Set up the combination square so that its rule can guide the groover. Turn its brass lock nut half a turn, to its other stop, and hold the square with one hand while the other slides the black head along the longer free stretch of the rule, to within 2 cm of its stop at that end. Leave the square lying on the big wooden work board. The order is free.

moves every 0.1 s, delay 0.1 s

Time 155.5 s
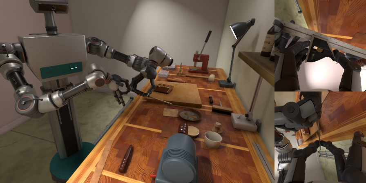C524 R485595472567561543462578450000t500492644i523591638m500505645r477589639e376592414 L504589452461578451588517456067t500545645i523466645m500460646r477454646e504577553

Ri500496503r500493504 L519499486
Rr500493504 L523499482
Ri500499500r500494503 L526499480
L527499480
R499500500 L526499480
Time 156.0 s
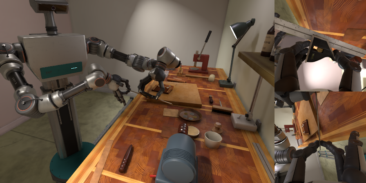C524 R485595472567561543462578450000t500492644i523586642m500505645r477580644e376592414 L516589442460578451588518456067t500545645i523466645m500460646r477454646e504573542

L526499481
L525498481
L522498483
L518499486
L512499491
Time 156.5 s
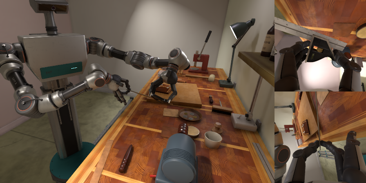C524 R485595471567561543462578450000t500492644i523583644m500505645r477579645e376592414 L529589432460578451588518456067t500545645i523466645m500460646r477454646e502563525

L507499495
L504499498
hold
L500499500
hold
hold
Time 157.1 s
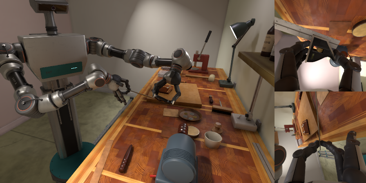C524 R485595472567561543462578450000t500492644i523583644m500505645r477579645e376592414 L532589430461578451588517456067t500545645i523466645m500460646r477454646e501559519

Rt500520488i500505497m500471481r500499500
Rt500507497i500502499m500489495
Rt500499500i500500501m500501500r500501500
R498498498t500499500r500501500
R491492494t500498500m500501500
R484486490t500498499i500498501m500501499
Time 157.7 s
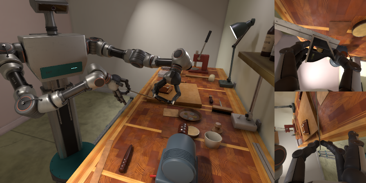C524 R484595471567561543462578450000t500490644i523582644m500507646r477579645e376592414 L532589430461578451588517456067t500545645i523466645m500460646r477454646e501559519

R478484484t500494500i500505498m500506500r500508496
R474485477t500488500i500512492m500513500r500514492 L500499501500502500500
R471490469t500488501i500513492m500514501r500515491e473502481 L503500506501504498500
R470496462i500511492r500513491 L506501512502506497500
R469500460i500511492r500511492 L511502521502510495500
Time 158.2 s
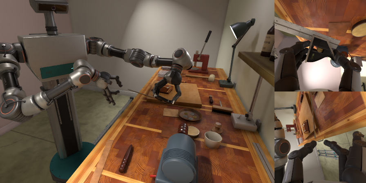C524 R470588458567561543462578450022t500479645i523593637m500519646r477593637e366591405 L533589432461579453587515453067t500545645i523466645m500460646r477454646e501558519

R470500461t500497500i500508493r500508494 L515504529502515492500
R476500469 L517504534502518490500
R483500478r500502498 L519505536503518490500
R490500487i500502499 L520505537503518490500
R496501494r500502498 L519505537503519490500
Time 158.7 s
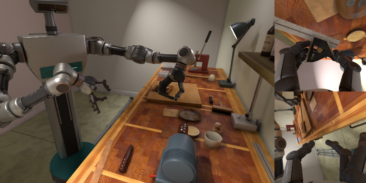C524 R457588441567560543462578450029t500475645i523602630m500522646r477601631e348592396 L543592449462587468570504429067t500545645i523466645m500460646r477454646e503553522

L518505536503519490500
Rr500503497 L518505536503519490500
L518505536503519490500
L519505536503518489500
L518505536503518489500
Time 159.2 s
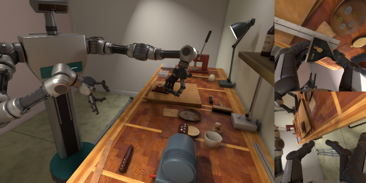C524 R456588440567561543462578450029t500475645i523603629m500522646r477600631e347592396 L554596469471594484540496408067t500545645i523466645m500460646r477454646e506550530

L518506536503519490500
L518505536503519490500
L518505536503519490500
L518505536503518490500
L517506535503518490500
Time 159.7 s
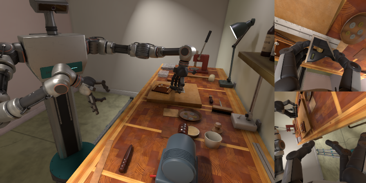C524 R457588440567561543462578450029t500475645i523603629m500522646r477600631e347592396 L564600490487599496503496400067t500545645i523466645m500460646r477454646e509550544

L515508531502516491500e500507529
L512512525502512492500e499509525
L508517516501508495500e498510517
L504521508501504498500
L501523502501501499500
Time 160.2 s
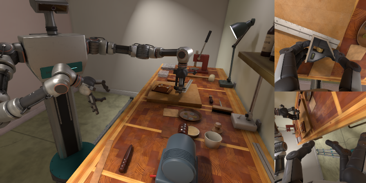C524 R456588441567561543462578450029t500475645i523603629m500522646r477600631e347592396 L572607503500600500479500402067t500545645i523466645m500460646r477454646e510554558

L500521500
L499516500
L499510500
L499505500
L500502500
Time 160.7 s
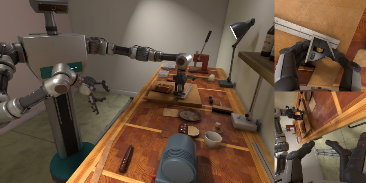C524 R457588441567561543462578450029t500475645i523603629m500522646r477600631e347592396 L572617504500600500479500402067t500545645i523466645m500460646r477454646e509559558

hold
hold
hold
L500501500t500483499i500506499m500508499r500512499
Lt500499500i500500501m500500501r500500501
Lt500501500i500499500m500499500r500499500
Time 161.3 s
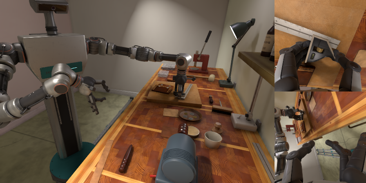C524 R456588441567561543462578450029t500475645i523603629m500522646r477600631e347592396 L572617504501600501479501402069t500546645i523466646m500459647r477453646e509559558

Lt500501500i500499500m500499500r500499500
Lt500502500i500498500m500498500r500499500
Lt500502500i500497500m500497500r500498500
Lt500508500i500487500m500489500r500492500
Lt500508500i500485501m500486500r500492500
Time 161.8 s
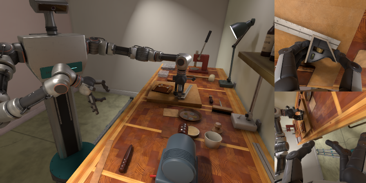C524 R456588440567561543462578450029t500475645i523603629m500522646r477600631e347592396 L572617504501600501479501402074t500549645i523463646m500457647r477451647e509559558

Lt500505500i500487501m500486500r500494500
Lt500501500m500491499r500499500
Lm500496499r500502500
Li500497500m500503500r500503500
L500498500m500505501r500503500
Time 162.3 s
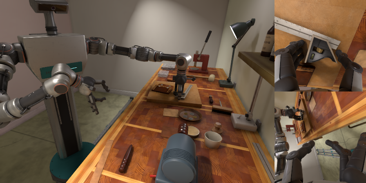C524 R456588440567561543462578450029t500475645i523603629m500522646r477600631e347592396 L572617504501600501479501402094t500554645i523449647m500442646r477445647e509559558

L500493500
L500484500m500503500
L499473500499500499500i500500499
L495470501499500496500i500501500
L490472504497500492500
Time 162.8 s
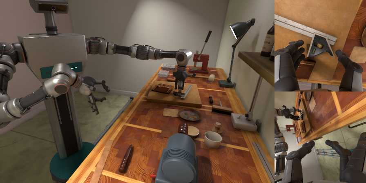C524 R456588440567561543462578450029t500475645i523603629m500522646r477600631e347592396 L571608503502600500479500402088t500554645i523447646m500448647r477447647e509556559

L484477506496500488500
L480480508495500485500
L479483508494500485500
L479484507494500485500
L482487505495501487500
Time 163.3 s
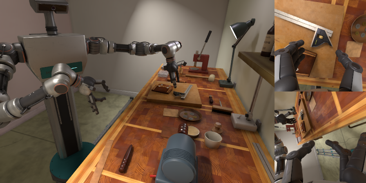C524 R456588441567561544462578450029t500475645i523603629m500522646r477600631e347592396 L562596507528596491479497402088t500554645i523448647m500448647r477447647e506553582

L486490504496501490500
L492494503498500494500
L497497501
hold
hold
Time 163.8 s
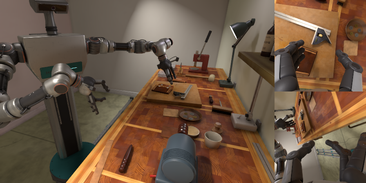C524 R456588441567561543462578450029t500475645i523603629m500522646r477600631e347592396 L557592509541590487478496403088t500554645i523448647m500448647r477447647e503551593

L500500500
hold
hold
hold
hold
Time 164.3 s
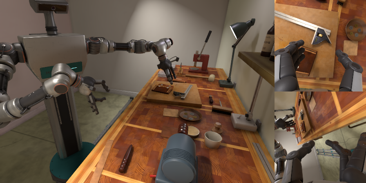C524 R456588441567561543462578450029t500475645i523603629m500522646r477600631e347592396 L557592509541590487478496403088t500554645i523448647m500448647r477447647e503551593

hold
hold
hold
hold
hold
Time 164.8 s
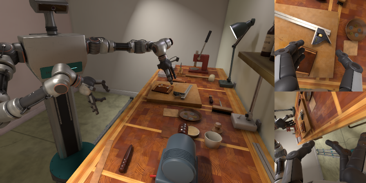C524 R456588440567561543462578450029t500475645i523603629m500522646r477600631e347592396 L557592509540590487478496403088t500554645i523448647m500448647r477447647e503551593

done
